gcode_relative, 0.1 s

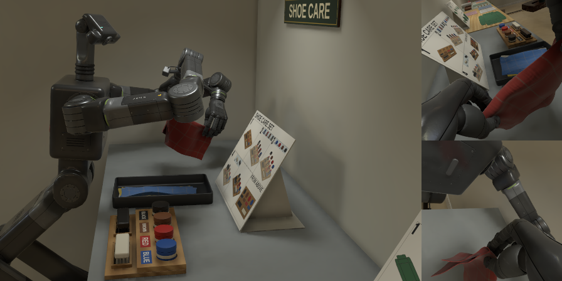R 319 70 250, 3 9 -100, -65 76 5, 0, tips 14 39 124, 21 54 126, 4 55 126, -12 49 122, -28 50 109. L 457 109 149, -40 -4 -92, -16 99 2, 1, tips 15 -39 124, 21 -55 126, 4 -55 125, -13 -50 122, -27 -52 110. Base. Camera 244 -1722 602, 12 96 -25, 99 -13 0

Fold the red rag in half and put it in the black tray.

T1 G91 G1 X-3.1 Y0.2 Z-3.2 A-0.1 B0.3 C-2.0 S0.0
T2 G91 G1 X0.0 Y-0.1 Z2.2 A0.1 B-1.6 C0.2 S0.0
